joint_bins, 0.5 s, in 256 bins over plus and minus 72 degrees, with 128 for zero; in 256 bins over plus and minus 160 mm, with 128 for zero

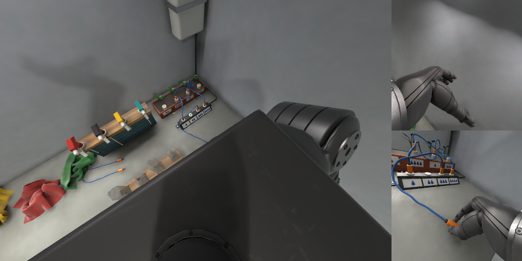R joints -39 12 -10 100 -52 -33 115, 263 -250 22, 36 21 -91, 60 -80 5, 2, tips 13 28 104, 13 48 105, 5 37 58, -8 34 52, -17 33 47. L joints 47 95 -7 143 61 -67 139, 433 282 710, 77 -56 -31, -60 -80 -3, 81, tips 13 10 103, 18 -89 104, 3 -89 105, -11 -90 102, -24 -88 86. Torso joints 916. Base. Head -34 66. Camera 100 -32 783, 34 -23 -91, -56 -83 0

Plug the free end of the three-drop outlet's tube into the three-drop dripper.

128 134 127 131 135 127 123 0 129 128 129 128 128 128 128 128 125 128 128 126 127 129 126 128 128 128 128 128 128 128 255 128 128 128 128 128 128 128 128 128 128 128 128 128 128 128 128 128 128 128 128 128
